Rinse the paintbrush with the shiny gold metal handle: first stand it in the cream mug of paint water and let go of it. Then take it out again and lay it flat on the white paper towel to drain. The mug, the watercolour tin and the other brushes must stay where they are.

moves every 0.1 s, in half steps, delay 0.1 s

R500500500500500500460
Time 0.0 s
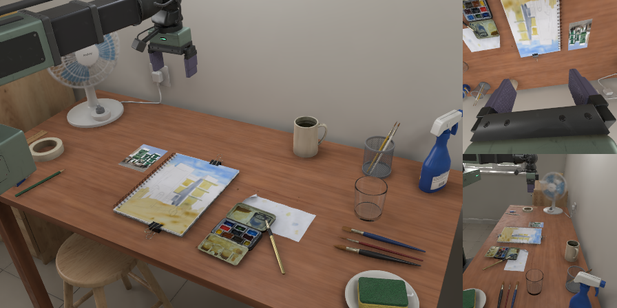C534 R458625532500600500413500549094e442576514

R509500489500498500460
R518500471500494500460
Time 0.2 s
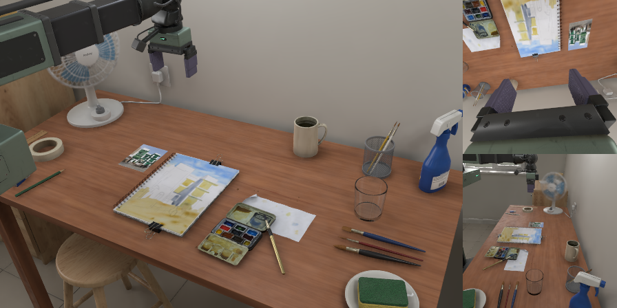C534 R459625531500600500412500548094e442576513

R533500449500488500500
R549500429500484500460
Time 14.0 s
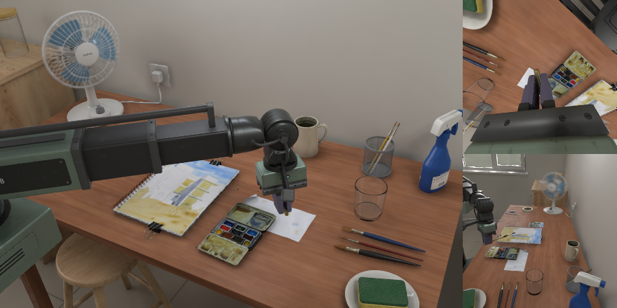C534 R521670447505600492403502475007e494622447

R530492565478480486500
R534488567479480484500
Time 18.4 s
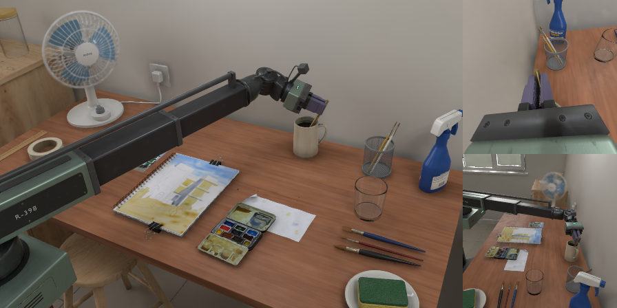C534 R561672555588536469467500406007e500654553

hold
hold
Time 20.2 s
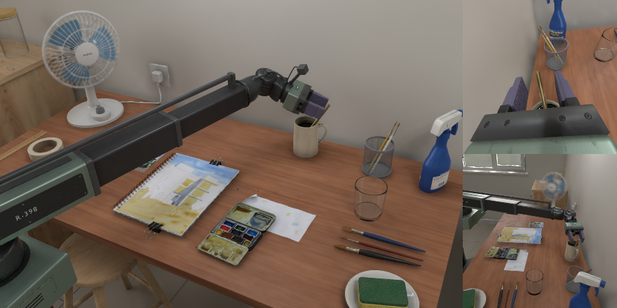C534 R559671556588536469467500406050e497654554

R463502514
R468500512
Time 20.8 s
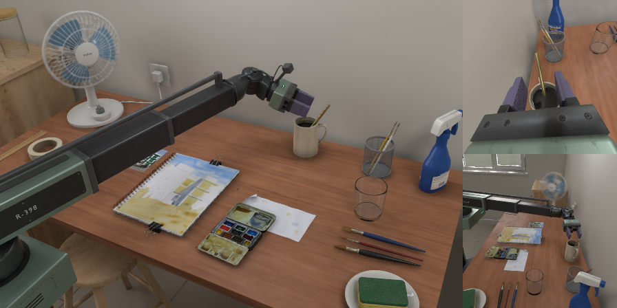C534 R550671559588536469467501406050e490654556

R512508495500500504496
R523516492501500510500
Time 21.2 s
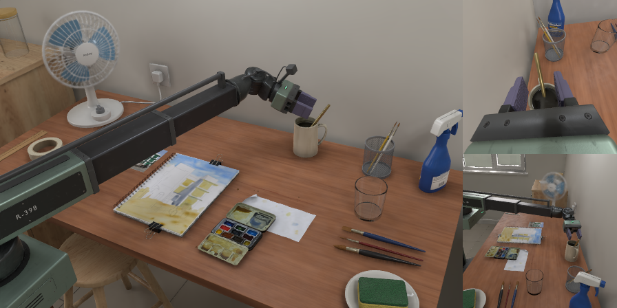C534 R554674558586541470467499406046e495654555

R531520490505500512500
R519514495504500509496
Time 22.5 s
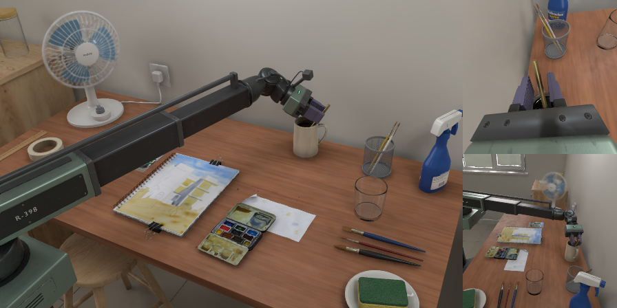C534 R560677556582549471467499406027e501654553

hold
R500500500500500500496
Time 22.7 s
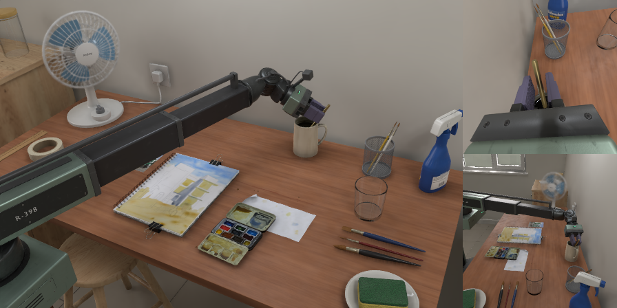C534 R560677556582549471467499406023e501654553

hold
R500500500500500500496
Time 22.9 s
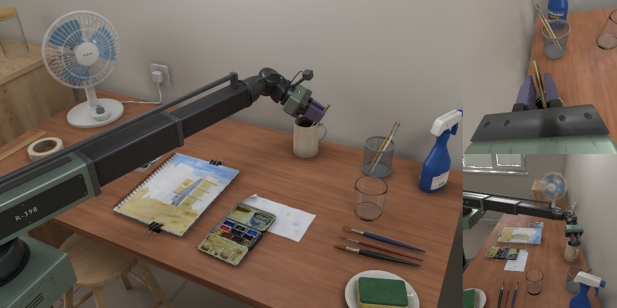C534 R560677556582549471467499406019e501654553

hold
R500500500500500500496
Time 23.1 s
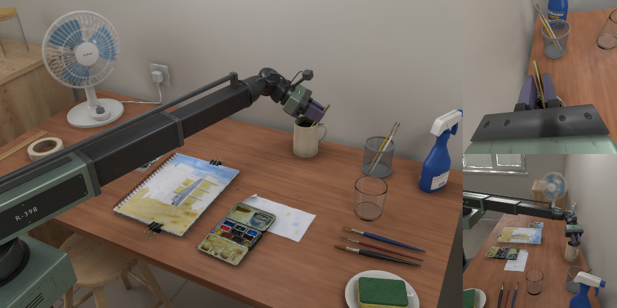C534 R560677556582549471467499406015e501654553

hold
R500500500500500500497
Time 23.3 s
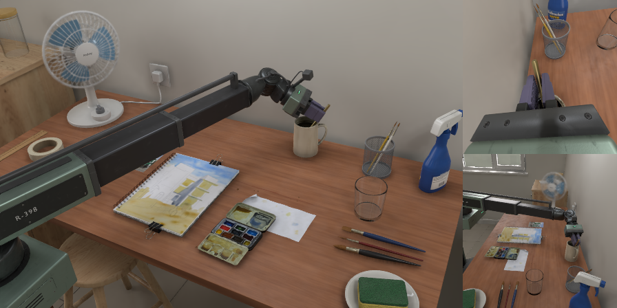C534 R560677556582549471467499406011e501654553

hold
R500500500500500500497
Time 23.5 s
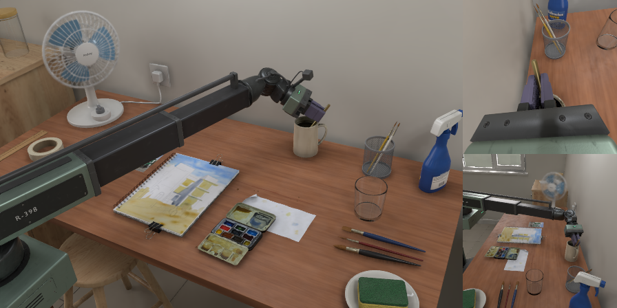C534 R560677556582549471467499406008e501654553

hold
hold
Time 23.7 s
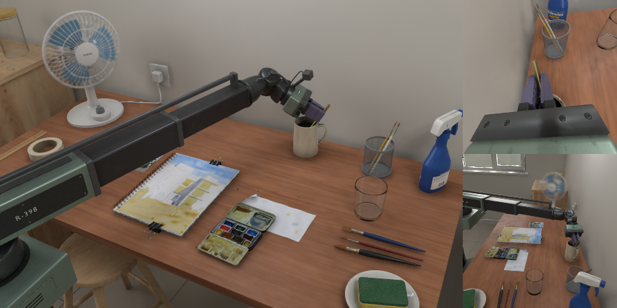C534 R560677556582549471467499406008e501654553

hold
R500496500
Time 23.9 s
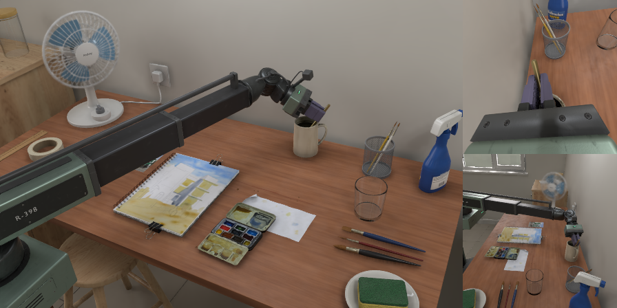C534 R560677556582549471467499406007e501654553

R500486500e500488500
R500472500e500474500
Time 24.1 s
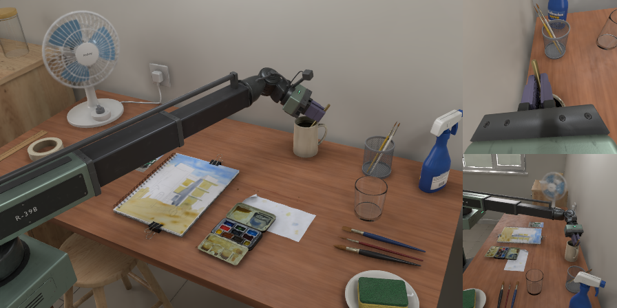C534 R560677556582549471467499406007e501653553

R500460500e498462499
R500448500e497456501
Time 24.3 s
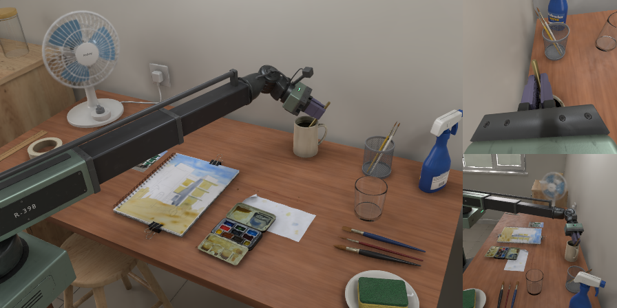C534 R560673556582549471467499406007e501648553

R500444500e496456500
R500446500e497458501
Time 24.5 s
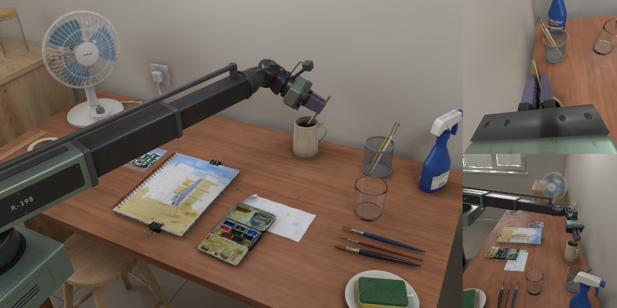C534 R560669556583548471467499406007e501646553

R500450500e498458499
R500450500e498458499
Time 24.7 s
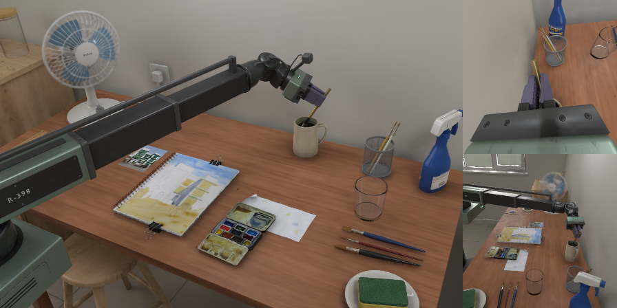C534 R560662556583547470467499406007e501638553

R500450500e498458499
R500450500e498458499
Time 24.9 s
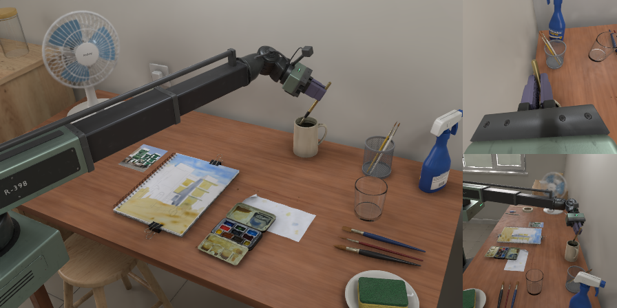C534 R560657556583547470467499406007e501633553

R500452500e498458499
R500454500e500458500
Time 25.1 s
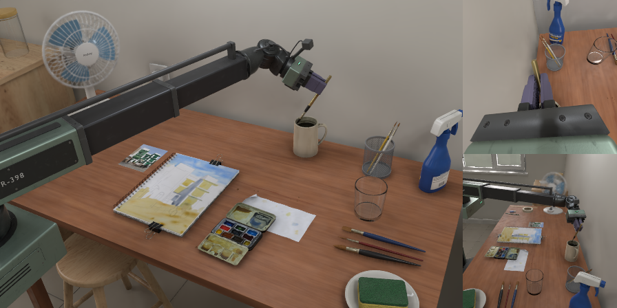C534 R560653556583547470467499406007e501631553

R500462500e503458499
R500476500e501472498
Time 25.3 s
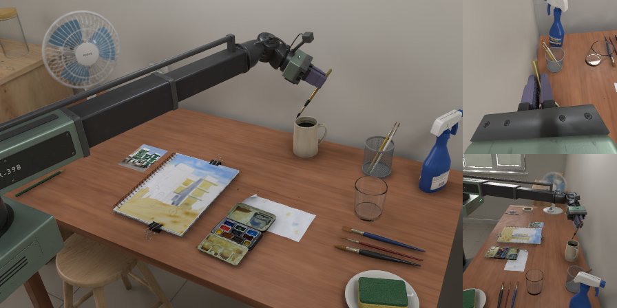C534 R560648556583548471467499406007e501623553

hold
R500502500
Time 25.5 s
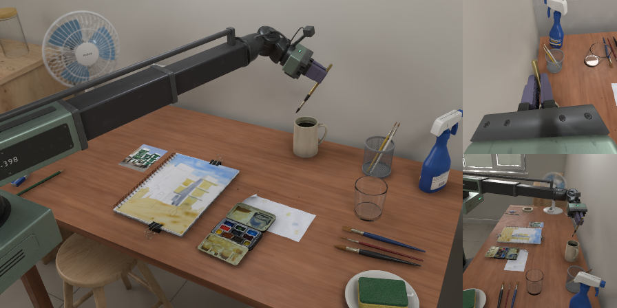C534 R560645556582549471467499406007e501622553

hold
hold
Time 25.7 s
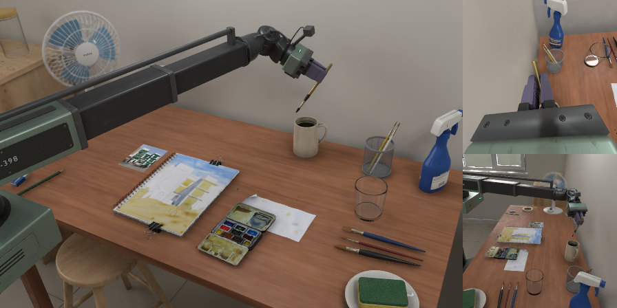C534 R560646556582549471467499406007e501622553

hold
R495508481502502505500
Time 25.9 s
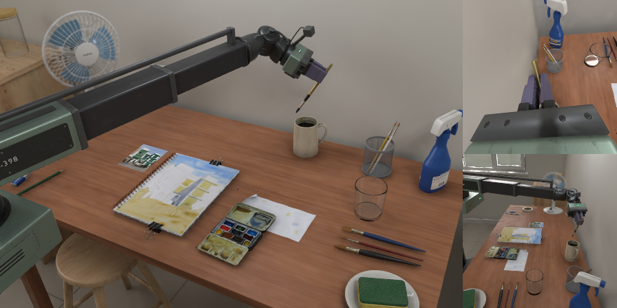C534 R560646556582549471467499406007e501622553

R491516458503506511500
R486526435504508518500
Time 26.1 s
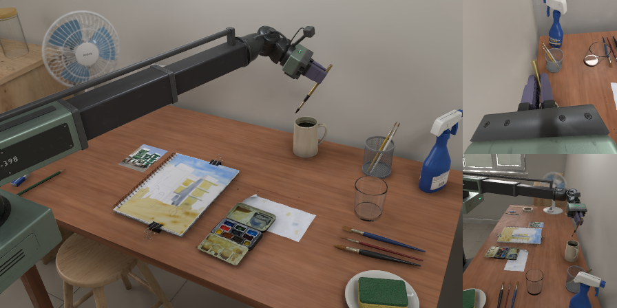C534 R559647553580551470466499406007e501622550

R481534419505510523500
R479536410506510526500
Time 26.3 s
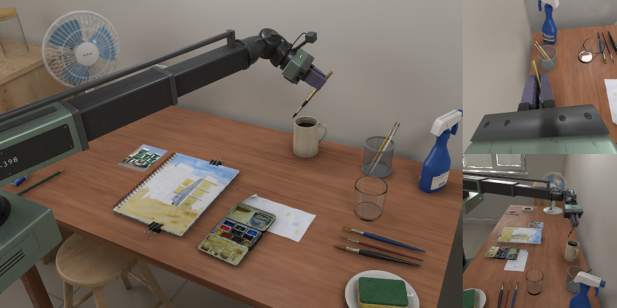C534 R558649548577556469464498407007e501622546

R475538413508510527500
R472538414510510528500
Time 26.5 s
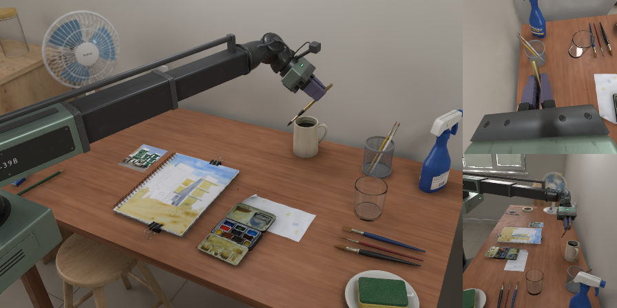C534 R555653537570564468460497408007e502622538

R470536415510510528500
R469534416511508529500
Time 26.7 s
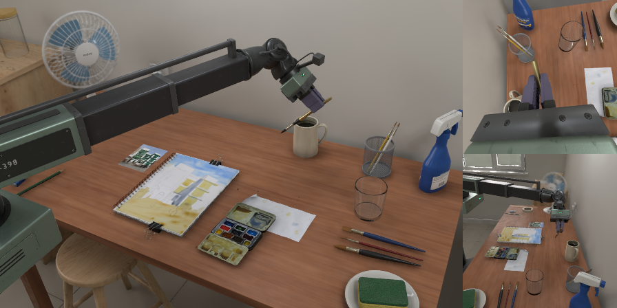C534 R552657528561572468457496410007e502622529

R469534416513508530500
R466530417515508531500
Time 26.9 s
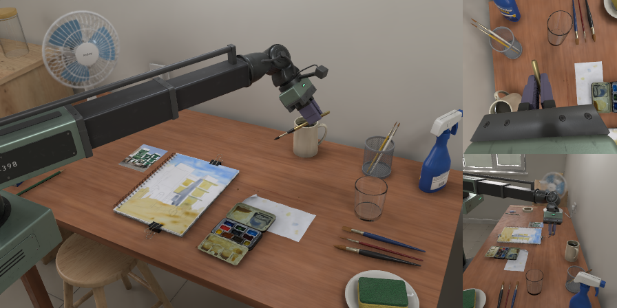C534 R549661518552579469455495411007e502622519

R465526423515506531500
R466524426515506531500
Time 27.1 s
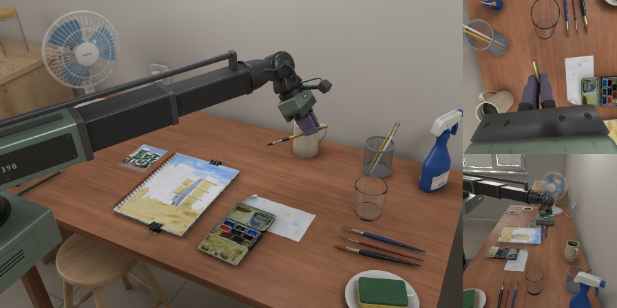C534 R545664509542587472453495412007e503622509

R466522429516506529500
R467518431519504527500
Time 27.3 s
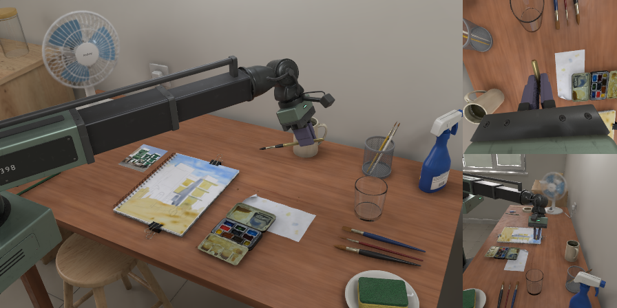C534 R540668499528594478451494413007e504622495

R469514437519504527500
R474510447519504524500
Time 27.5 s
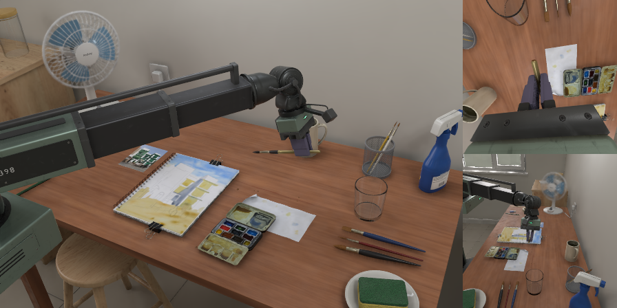C534 R537669493520597484451496413007e504622490

R479506459517502519500
R483502468513502514500
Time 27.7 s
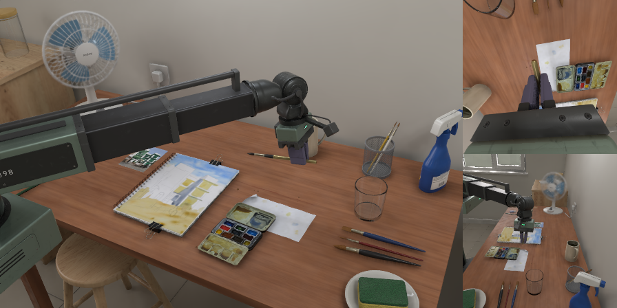C534 R533671486509599492450498413007e506622479

R489502478509500509500
R497502489504500505500
